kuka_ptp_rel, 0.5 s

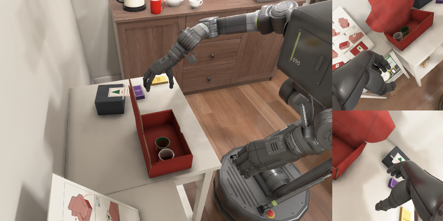R joints 63 48 -57 109 39 -77 52, 555 -218 877, 9 0 -100, 100 0 9, 86, tips 15 -4 125, 21 97 126, 4 97 126, -13 97 122, -28 98 105. L joints 37 66 -23 131 67 -75 38, 410 240 916, -4 -17 -98, -97 26 0, 34, tips 15 -22 125, 21 -72 126, 4 -72 126, -12 -72 122, -27 -74 109. Torso joints 234. Base. Camera 736 518 1444, -20 -71 -68, -96 27 0

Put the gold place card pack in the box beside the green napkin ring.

R: PTP_REL {A1 -5.74, A2 16.34, A3 4.26, A4 -2.20, A5 12.56, A6 11.38, A7 -11.82}
R: GRIP(96.0)
R: SET_thumb({thumb_x 0.5, thumb_y -5.3, thumb_z -1.5})
R: SET_index({index_x 0.1, index_y 5.9, index_z -1.2})
R: SET_middle({middle_x 0.1, middle_y 6.2, middle_z -0.7})
R: SET_ring({ring_x -0.1, ring_y 6.4, ring_z 0.5})
R: SET_little({little_x 0.0, little_y 3.6, little_z -1.3})
L: GRIP(34.8)
